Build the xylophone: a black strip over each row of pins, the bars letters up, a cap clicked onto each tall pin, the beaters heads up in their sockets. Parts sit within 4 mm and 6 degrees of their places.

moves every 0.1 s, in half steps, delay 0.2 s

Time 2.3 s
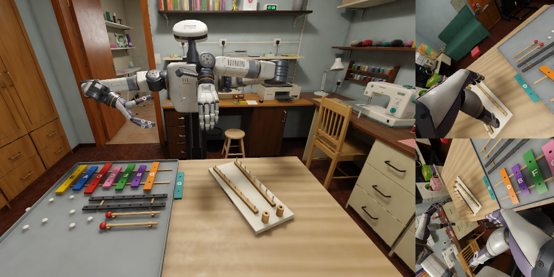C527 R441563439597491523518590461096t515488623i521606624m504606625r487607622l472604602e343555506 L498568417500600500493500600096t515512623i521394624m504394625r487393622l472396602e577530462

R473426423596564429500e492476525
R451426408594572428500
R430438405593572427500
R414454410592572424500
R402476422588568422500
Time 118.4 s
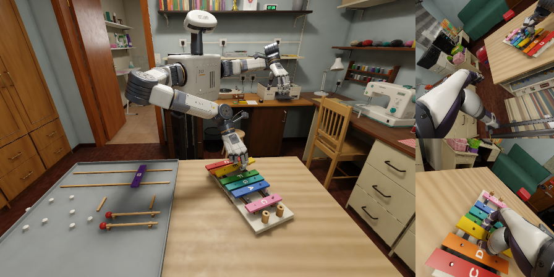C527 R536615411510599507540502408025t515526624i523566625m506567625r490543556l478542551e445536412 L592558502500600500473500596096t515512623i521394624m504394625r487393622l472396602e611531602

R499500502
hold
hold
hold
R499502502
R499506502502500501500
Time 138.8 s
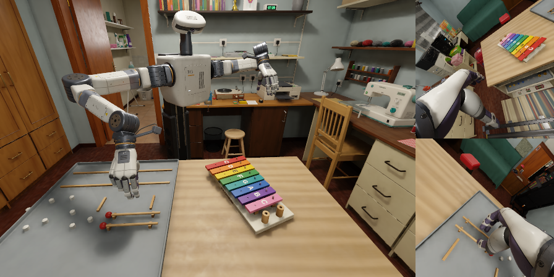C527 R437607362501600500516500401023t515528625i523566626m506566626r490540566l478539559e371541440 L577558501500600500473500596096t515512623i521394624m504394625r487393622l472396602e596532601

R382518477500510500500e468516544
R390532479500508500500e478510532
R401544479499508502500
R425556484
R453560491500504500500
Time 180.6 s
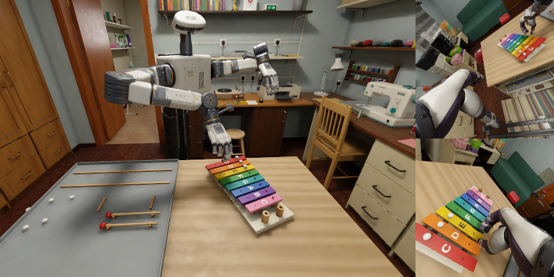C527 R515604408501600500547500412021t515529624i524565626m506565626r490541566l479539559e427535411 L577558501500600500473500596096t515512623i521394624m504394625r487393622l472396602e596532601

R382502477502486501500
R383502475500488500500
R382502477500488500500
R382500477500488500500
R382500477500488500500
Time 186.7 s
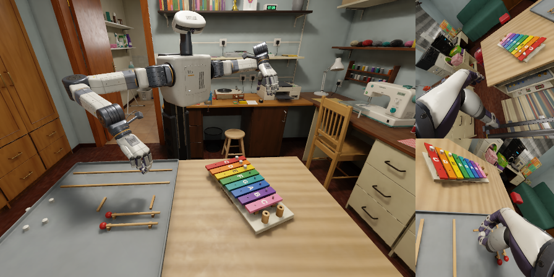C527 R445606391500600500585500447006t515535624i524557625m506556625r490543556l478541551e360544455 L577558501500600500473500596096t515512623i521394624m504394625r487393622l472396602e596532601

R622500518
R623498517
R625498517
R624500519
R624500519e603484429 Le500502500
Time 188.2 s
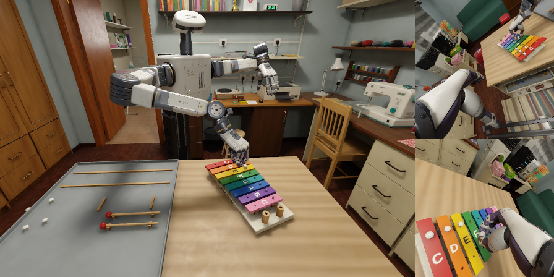C527 R537608405500600501585501447006t515535624i524557625m506556625r490543556l478541551e437537411 L577558501500600500473500596096t515512623i521394624m504394625r487393622l472396602e596532601

R531534504
R511528501499498497500
hold
hold
hold
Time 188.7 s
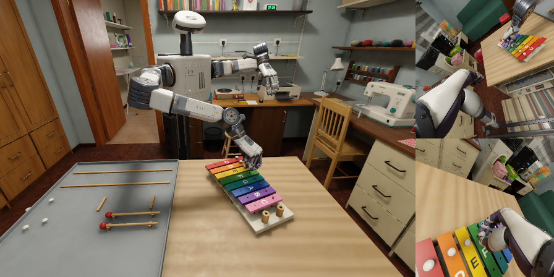C527 R546614406500600500585500447006t515535624i524557625m506556625r490543556l478541551e446540411 L577558501500600500473500596096t515512623i521394624m504394625r487393622l472396602e596533601

Rt500510497i499494498m500496498
R500500500
R500502500500502500500
R498504499499502502500
R500506500
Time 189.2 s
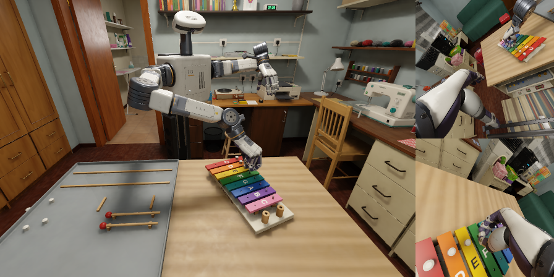C527 R546614406501600500585500447006t514535624i524557625m506557625r490543556l478541551e445541411 L577558501500600500473500596096t515512623i521394624m504394625r487393622l472396602e596533601

R501508498
R500510500
R500510500
R500510500
R500510500
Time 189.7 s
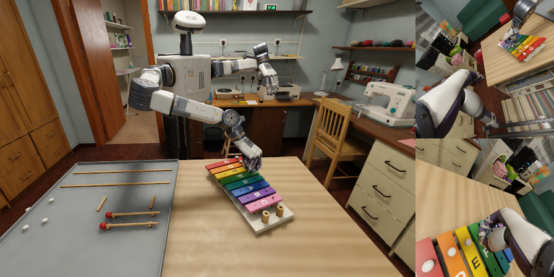C527 R546616406500600500585500447006t514535624i524557625m506557625r490543556l478541551e446541412 L577558501500600500473500596096t515512623i521394624m504394625r487393622l472396602e596533601

R500510500
R500510500
hold
R500504500t502510497
hold
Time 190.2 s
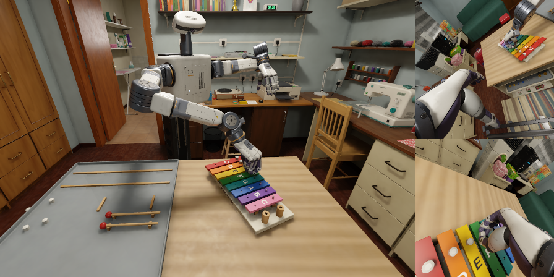C527 R546619406500600500585500447006t514535624i524557625m506557625r490543556l478541551e446543412 L577558501500600500473500596096t515512623i521394624m504394625r487393622l472396602e596533601

hold
Rt501505498i499497499m500498499
Rt499500500i500499500m500500501
Rt500498500i500502500m500502500
Rt500497500i500504500m500504500
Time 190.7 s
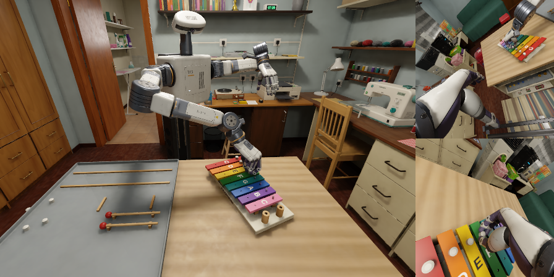C527 R546619406500600500585500447007t514535624i524557625m506557625r490543556l478541551e446543412 L577558501500600500473500596096t515512623i521394624m504394625r487393622l472396602e596533601

hold
R500500500i500502500
Ri500502500m500502500r500500503l500500502
Rm500502500r500499504l500499503
R500492500r500498507l501498506
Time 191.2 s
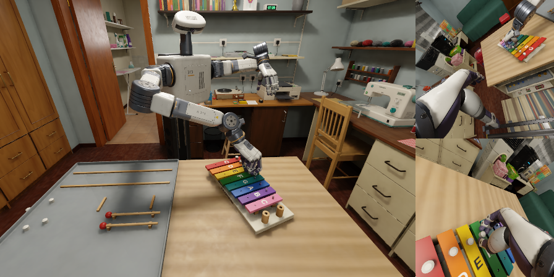C527 R546619406500600500585500447014t514532624i524561625m506561625r490543556l478541551e446543412 L577558501500600500473500596096t515512623i521394624m504394625r487393622l472396602e596533601

R500482500
R501474498t501503500i499496500m500496500r500499506l501499505
R504476497
R504484497501500498500t501503501i500496500m500495500
R503492499t500502501i500496500m500495500
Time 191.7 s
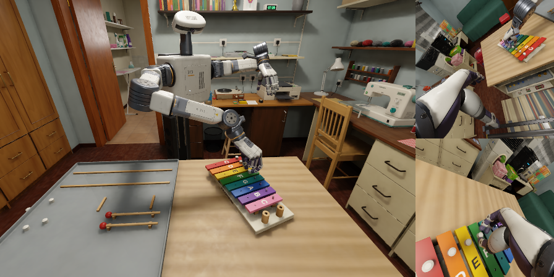C527 R546615406500600500585500447011t515534624i524559625m506560625r490540565l479539559e446541411 L577558501500600500473500596096t515512623i521394624m504394625r487393622l472396602e596533601

R501498498t500503500i500496500m500495500
R500504500t500505500i500496500m500495500
R500510500t500505500i500495500m500495500
R500516500t500504500i500496500
R500522500t500505500i500497500e506504501
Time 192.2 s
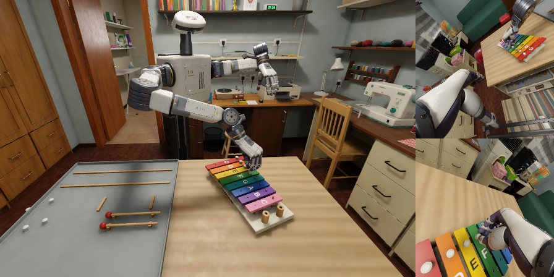C527 R546614405501600500585499447001t515538624i524554625m506553625r490540566l479539559e446541411 L577558501500600500473500596096t515512623i521394624m504394625r487393622l472396602e596533601

R500526500t500505498i499498499m500498499
R499534502t501509497i499496498m500496498r500500498l500500498
R500542500t501508497i499497499r500500497
R499546502l500500497
Rr500500497l500501498
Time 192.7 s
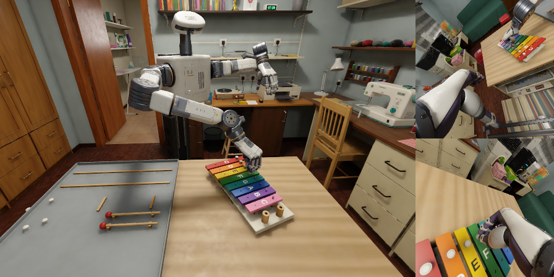C527 R546616405502600499585498447000t515540624i523550625m506550625r490540564l479539558e446542412 L577558502501600500473501596096t515512623i521394624m504394625r487393622l472396602e596533601

hold
hold
R497528501
R497508501r500500501
R490480497503502504500l501500501
R476450495502506501500t500507498m500496499e471470495
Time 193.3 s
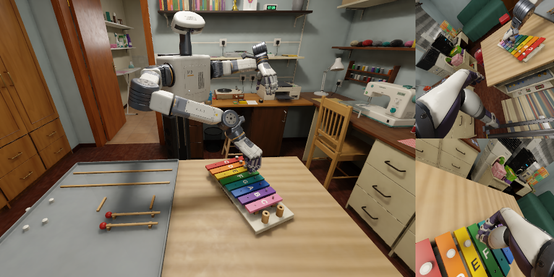C527 R546616405501600499585498447000t515540624i523550625m506551625r490540562l478540556e446542412 L577558502500600500473500596096t515512623i521394624m504394625r487393622l472396602e596533601

R442436483500512500500t500501499i500502500m500502500r500500501e438464495
R409446477500518500500t500493500i500510500m500510500r500500502l500500502e411470495 Le499496502
R387468468500522500500t500487500i501514501m501515500e391486501
R380482465500524500500t500487501i500513500m500513501r500500502e387492508
R380492463500524500500r500500502l500499501e388496515
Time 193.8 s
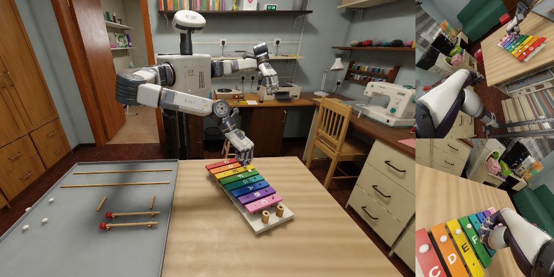C527 R531605401501600500578499438007t515536624i524559625m507558625r490540564l479540558e430536411 L577558502500600500473500596096t515512623i521394624m504394625r487393622l472396602e596532601

R380496465502524501500e392500522
R380498467502524501500e396506528
R379500466500524500500e394506536
R379504466500524500500
R378502464499524502500
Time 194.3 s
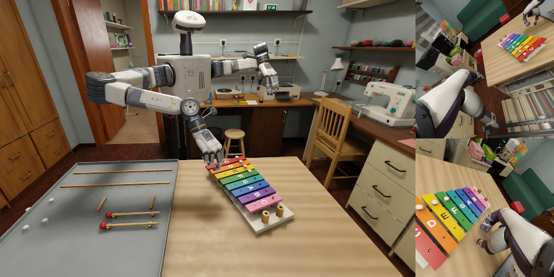C527 R501603393501600500564499423023t515528625i523566625m506565626r490540566l478539559e403536417 L577558501500600500473500596096t515512623i521394624m504394625r487393622l472396602e596532601

R380500465501524503500
R379500466501526503500
R379500466500526500500
R380500465500524500500
R378502464500524500500
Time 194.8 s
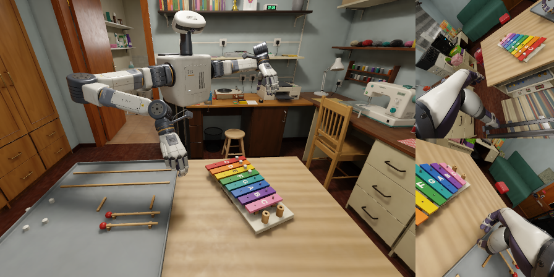C527 R474603385500600500548500412023t515528625i523566625m506565626r490540566l478539559e385538427 L577558501500600500473500596096t515512623i521394624m504394625r487393622l472396602e596532601

R380500465500524500500e440512565
R380500465500524500500e447516564
R380500465500524500500
R380500465500524500500
R379502466499526502500
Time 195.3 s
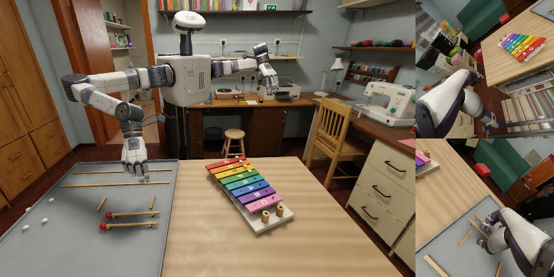C527 R441603376501600500528500404023t515528625i523566625m506565626r490540566l478539559e366542446 L577558501500600500473500596096t515512623i521394624m504394625r487393622l472396602e596532601

R379500466499526502500e474510545
R380500465499524502500e475508543
R380500465500524500500e480506537
R377502465500524500500e486508529
R378502464500526500500
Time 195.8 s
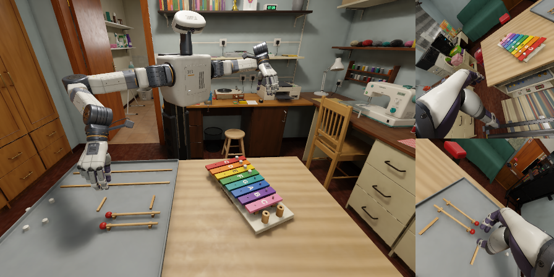C527 R412604367501600500507500400023t515528625i523566625m506565626r490540566l478539559e359544457 L577558501500600500473500596096t515512623i521394624m504394625r487393622l472396602e596533601

R380506465500524500500
R380514465499524502500
R383524466499524502500e500504500
R393544469499522502500e505508489
R408560474500518500500
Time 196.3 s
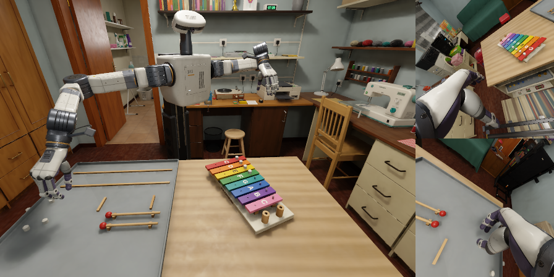C527 R385605360501600500488500401023t515528625i523566625m506565626r490540566l478539559e358544461 L577558501500600500473500596096t515512623i521394624m504394625r487393622l472396602e596532601

R433572481500514500500
R461570488499508502500
R483560494499504502500
R494544499
R499524502
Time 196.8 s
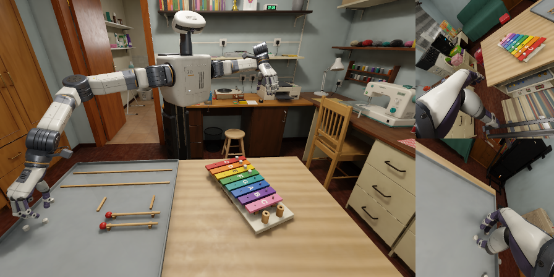C527 R367622354500600500476500403023t515528625i523566625m506565626r490540566l478539559e360545455 L577558501500600500473500596096t515512623i521394624m504394625r487393622l472396602e596532601

hold
hold
hold
R501510498
R500520500
R500526500
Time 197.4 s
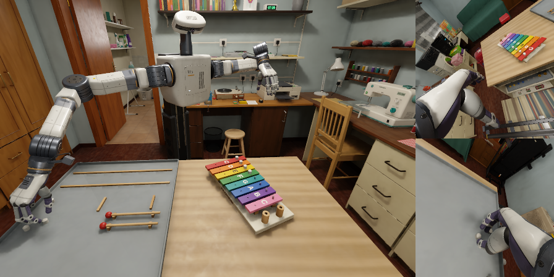C527 R367625355500600500476500403023t515528625i523566625m506565626r490540566l478539559e361544454 L577558501500600500473500596096t515512623i521394624m504394625r487393622l472396602e596532601

R500524500t500507500i500496500m500494500
R500516500
R500510500i500496500m500494500
Rt500505500i500495500m500494500
Rt499505500m500494500
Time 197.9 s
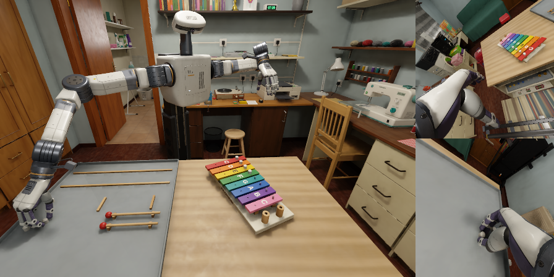C527 R367630355500600500476500403012t516534625i523562625m506560626r490540566l478539559e362544452 L577558501500600500473500596096t515512623i521394624m504394625r487393622l472396602e596532601

Rt500500499i500495500m500499499
Ri500495500
Rt500507498i500499499m500496498
Rt500512498i499499499m500493499r500500498l501500499
R500498500t501513497m499494498r500500497l501500497
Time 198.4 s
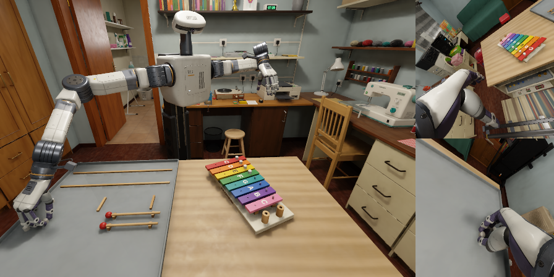C527 R367630355500600500476500403009t515533624i524557626m507558625r490540566l478539559e362544451 L577558501500600500473500596096t515512623i521394624m504394625r487393622l472396602e596532601

R500484500i499496499m499494498
R501464498r500500497l501500497e490508517
R506440501i499494498r500500497
R516424503l501501498
R543418512t500510497m500494497r500500497l500500498
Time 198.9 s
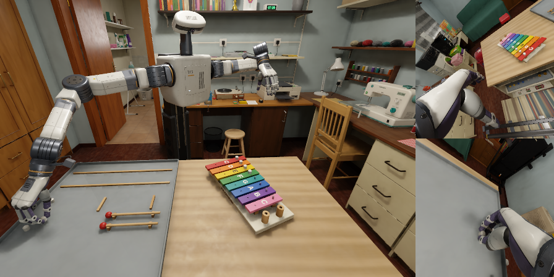C527 R367626354500600500476500403006t516537625i524559626m506557626r490540562l479539556e362545453 L577558501500600500473500596096t515512623i521394624m504394625r487393622l472396602e596532601

R572422517l500500498
R596440522t500512496i499494498m500493497r500501497l500500498
R608458525t500513496l500501498e502500496
R618476527e507502486
R622486527r499501498l500501499e516502472
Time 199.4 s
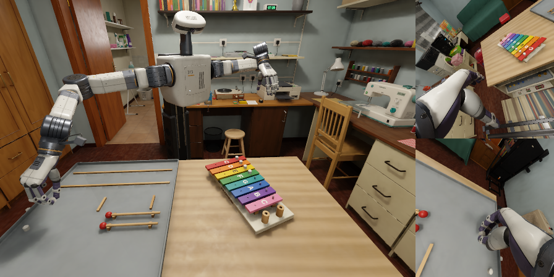C527 R385608359500600499476500403006t516536625i524559625m506556626r490541558l479540552e359544458 L577558501500600500473500596096t515512623i521394624m504394625r487393622l472396602e596532601

R622496527
R622498527
R621502529t500512496r500502499l500501499
R621502529
R621502529
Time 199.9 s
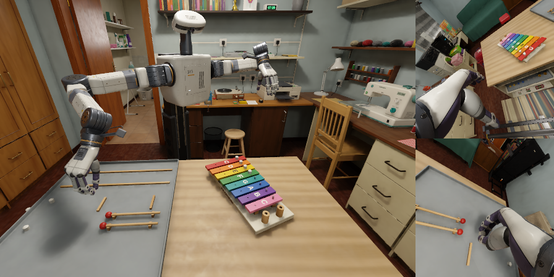C527 R412606365500600499476499403005t516537625i524559625m506556626r490542556l478541551e362543452 L577558501500600500473500596096t515512623i521394624m504394625r487393622l472396602e596532601

R622500527
R620500527t500511497
R619500528
R623500530
R621500529t500509497i499495498m500496498
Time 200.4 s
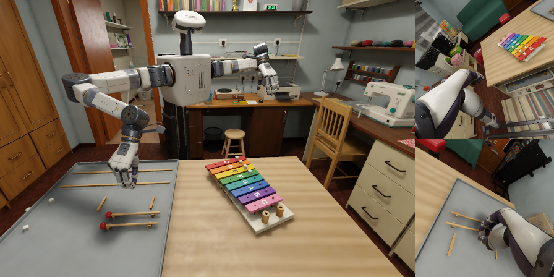C527 R441606372500600500476500403006t515536625i524559625m506556626r490543556l478542550e373540437 L577558501500600500473500596096t515512623i521394624m504394625r487393622l472396602e596532601

R621500529
R619500528e602484440 Le499500502
R622500527
R620498527l500500501
R621500529
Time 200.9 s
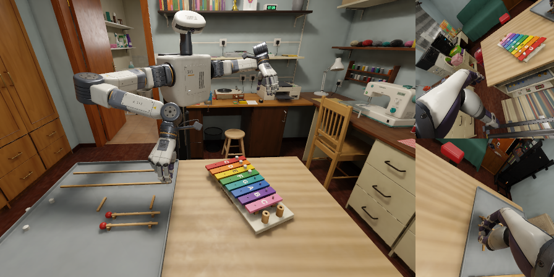C527 R471606379500600500476500403006t515536625i524558625m506556626r490543556l478542550e395538421 L577558501500600500473500596096t515512623i521394624m504394625r487393622l472396602e596532601

R619500528
R622500527e619496477
R621500529e624492486
R619498528
R621498529
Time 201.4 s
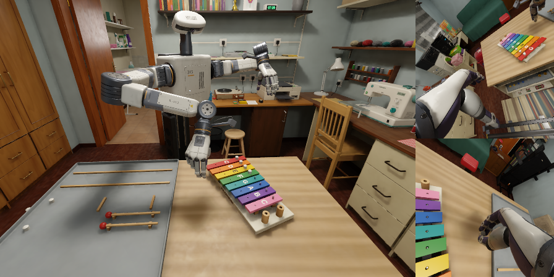C527 R504606386500600500476500403006t515536625i524558625m506556626r490543556l478542551e429535411 L577558501500600500473500596096t515512623i521394624m504394625r487393622l472396602e596532601

R621502529
R619506528
R618510527e618512527
R611514527e611510533
R593522523
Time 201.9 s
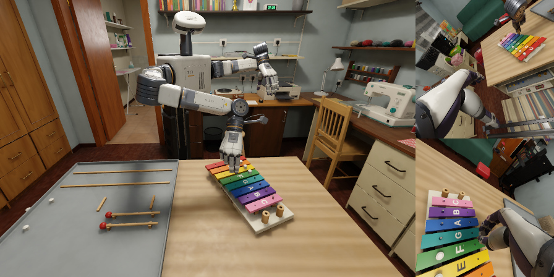C527 R530607392500600500476500403006t515536625i524558625m506556626r490543556l478542551e453537413 L577558501500600500473500596096t515512623i521394624m504394625r487393622l472396602e596532601

R574530517t500510497
R544532510
R521530503t500509497
R506520501
R500510500
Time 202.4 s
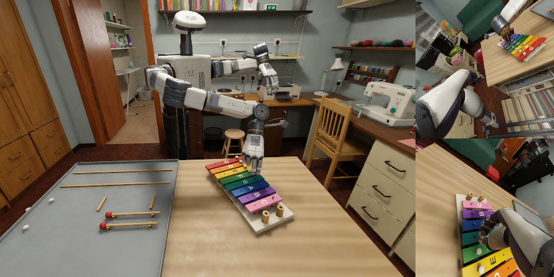C527 R549613397500600500476500403006t515536625i524558625m506556626r490543556l478542551e474542420 L578558501500600500473500596096t515512623i521394624m504394625r487393622l472396602e596532601

hold
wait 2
R500500500
R499502502
R498504504
R499508502
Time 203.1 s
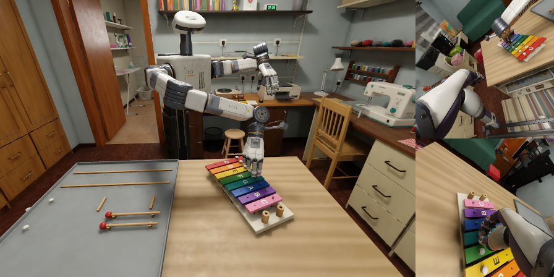C527 R549615397500600500476500403006t515536625i524558625m506556626r490543556l478542551e475544421 L577558501500600500473500596096t515512623i521394624m504394625r487393622l472396602e596532601

R500508500
R500510500
R500510500
R500512500
R500510500
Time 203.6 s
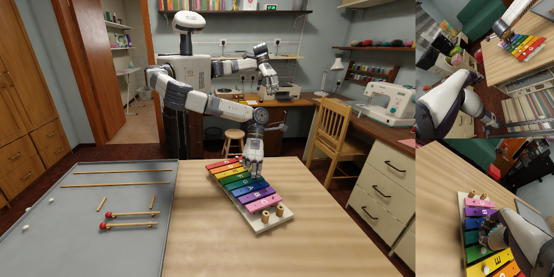C527 R549617397500600500476500403006t515536625i524558625m506556626r490543556l478542551e475545421 L577558501500600500473500596096t515512623i521394624m504394625r487393622l472396602e596532601

R500510500
R500508500
hold
hold
hold
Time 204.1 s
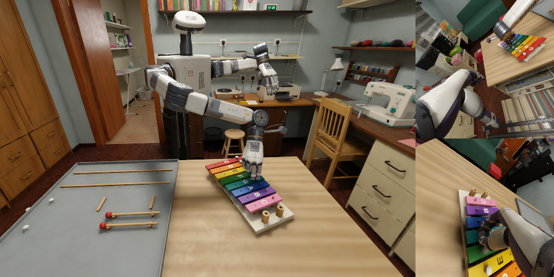C527 R549619397500600500476500403006t515536625i524558625m506556626r490543556l478542551e475546421 L577558501500600500473500596096t515512623i521394624m504394625r487393622l472396602e596532601

Rt500505499i499498499m500498499
Rt499500500i500499500m500499500
Rt500498500i500502500m500502500
Rt500496500i500504500m500504500
Rt500496500i500505500m500505500
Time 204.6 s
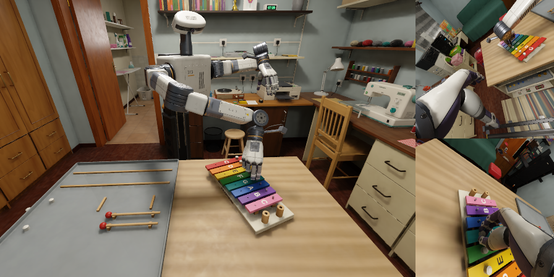C527 R549619397500600500476500403008t515535625i524559625m506557626r490543556l478542551e475546421 L577558501500600500473500596096t515512623i521394624m504394625r487393622l472396602e596532601

hold
Ri500499500m500503500r500498504l501498502
Ri500499500r500499503l500499503
R500494500r500498507l501498506
R500482500r500500504
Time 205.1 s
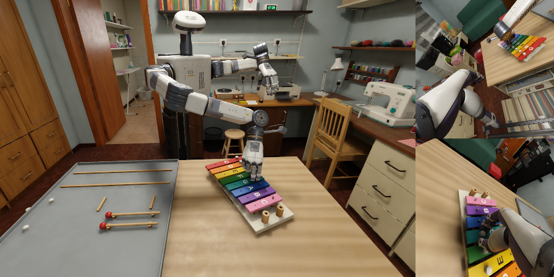C527 R549619397500600500476500403016t515531625i524562625m507562626r490542558l478540553e475546421 L577558501500600500473500596096t515512623i521394624m504394625r487393622l472396602e596532601

R501474498t500507499i500496500m500494499r500499506l501499505
R501474494r500499504
R501482494i500496500m500494499
R500490496t500504500i500495500m500495500
R501500498m500496500
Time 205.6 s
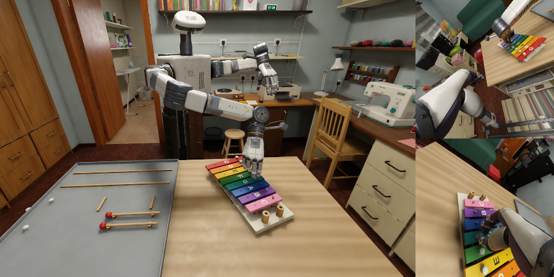C527 R549614397500600500476500403007t515536624i524559625m507557625r490540566l479539559e475544421 L577558501500600500473500596096t515512623i521394624m504394625r487393622l472396602e596532601

R500504500t500503500i500495500m500496500
R500510500t500504500i500495500m500496500
R500516500t500502500i500498500m499500500e505500503
R500522500t500505499i499497499m499497499r500500499l500500499
R500526500t501510497i499495498m499494498r500500497l500500498
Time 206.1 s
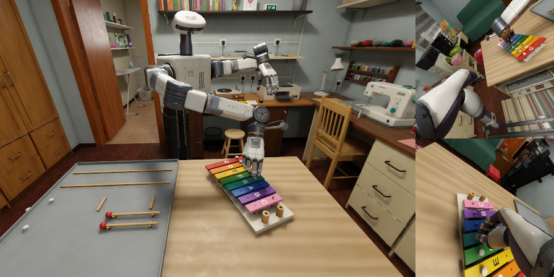C527 R549615396500600500476500403000t515541624i524552626m506552625r490540566l479539559e475544421 L577558501500600500473500596096t515512623i521394624m504394625r487393622l472396602e596532601

R498536499t501507498i499497499m500495499l501500497
R498544499501498503500m500495498r500500497
R498548499r500501498l500501498
hold
R499548497
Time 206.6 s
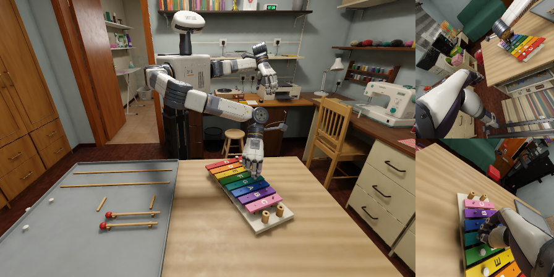C527 R549616396501600499476499403000t515542624i523551625m506552625r490540562l479539556e475545421 L576558503501600500473501596096t515512623i521394624m504394625r487393622l472396602e596532601

hold
hold
R499530497
R499510497
R491482496r500500501l501500501
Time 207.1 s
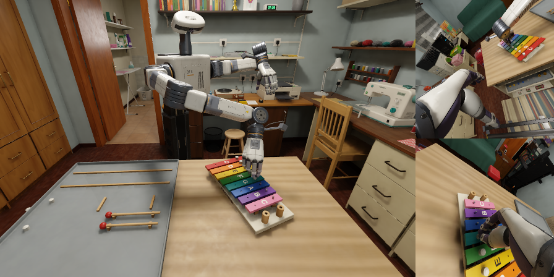C527 R549616397501600499477499403000t515542624i523551625m506552625r490541562l478540556e475545421 L577558503500600500473501596096t515512623i521394624m504394625r487393622l472396602e596532601

R478452496t501506498
R443438495500498500500t501501499i500502500m500501500r500500501l500500501e438456468
R408444494500496500500t500492500i501509500m500509500r500500502l500500502e405454461
R382466488500496500500t500486501i501513501m500514501l500499503e384466460
R378480486500494500500i500512501m500513501r500500502e376476467
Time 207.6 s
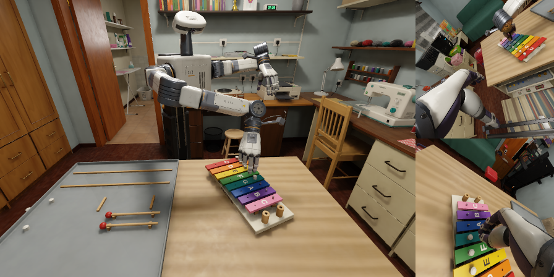C527 R542608396500600500478500403000t515542624i523553625m506552625r490541563l479540557e470540418 L578558501500600500473500596096t515512623i521394624m504394625r487393622l472396602e596532601

R376492485502494501500i500507500r500500502
R377496488502494501500t500497500m500503500
R376500490502494501500r500499501
R377500488500494500500
R375500487500494500500e371498516
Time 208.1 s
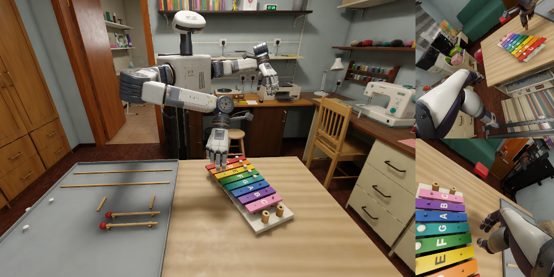C527 R509604392500600500483500401022t515529625i524566625m506566626r490541566l479539559e433535411 L577558501500600500473500596096t515512623i521394624m504394625r487393622l472396602e596532601

R377502488e371498525
R377500488502494501500
R375500487502494501500
R375502487500494500500
R377500488500494500500
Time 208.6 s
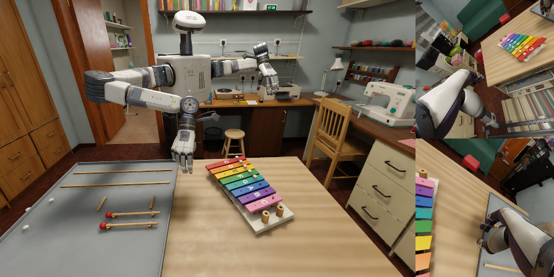C527 R479604389500600500488500401022t515528625i524566625m506566626r490540566l479539559e400536418 L577558501500600500473500596096t515512623i521394624m504394625r487393622l472396602e596532601

R377500488499494502500
R378500486499494502500
R378500486
R377500488500496500500e411526602
R377502488500494500500
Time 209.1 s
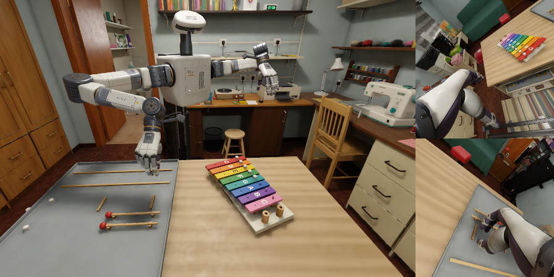C527 R452604387500600500492500400022t515528625i524566625m506566626r490540566l479539559e377540433 L577558501500600500473500596096t515512623i521394624m504394625r487393622l472396602e596532601

R377502488500494500500
R377500488500494500500
R377500488500494500500e453514597
R377500488500494500500e465510587
R375500487500494500500e475508576
